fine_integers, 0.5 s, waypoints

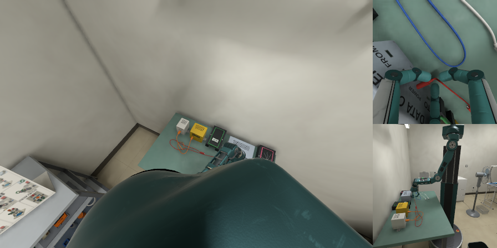R 97 -441 38, 0 -2 -100, 58 81 -1, 18, tips 0 -17 137, 15 9 137, -15 9 137. Base. Head -38 57. Camera 85 -43 896, 43 -33 -84, -61 -79 0
9663,-44088,3778,9586,29828,-226,1837,0,-1737,13672,1525,881,13696,-1513,874,13657,0,0,0,-6617,9953

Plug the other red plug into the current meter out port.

11327,-40868,7060,9565,29798,-123,1336,0,-1487,13622,1304,768,13695,-1263,724,13607,4,-1,2,-6612,9953
